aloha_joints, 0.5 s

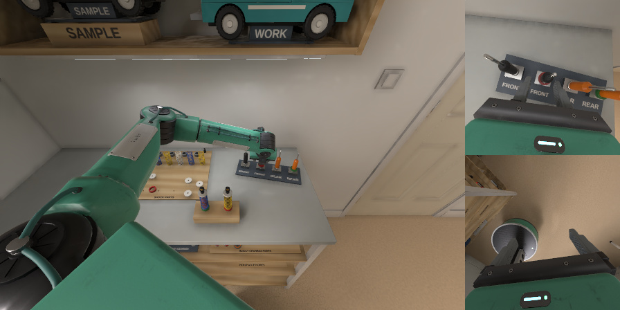R joints 11 78 -16 125 -102 93 -142, 413 -429 145, 0 0 -100, 0 -100 0, 110. L joints 83 36 -104 88 53 -68 -92, 726 239 82, 46 20 -87, 40 -92 0, 47. Torso joints 663. Base. Head 31 41. Camera 128 41 661, 64 38 -66, 51 -86 0
[1.453, 0.630, -1.808, 1.538, 0.930, -1.186, -1.602, 0.43, 0.196, 1.360, -0.282, 2.189, -1.786, 1.623, -2.480, 1.00, 0.663, 0.000, 0.000, 0.000, 0.535, 0.722]

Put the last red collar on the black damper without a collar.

[1.493, 0.886, -1.835, 1.844, 0.887, -1.324, -1.392, 0.43, 0.197, 1.360, -0.281, 2.189, -1.785, 1.625, -2.480, 1.00, 0.662, 0.000, 0.000, 0.000, 0.532, 0.723]
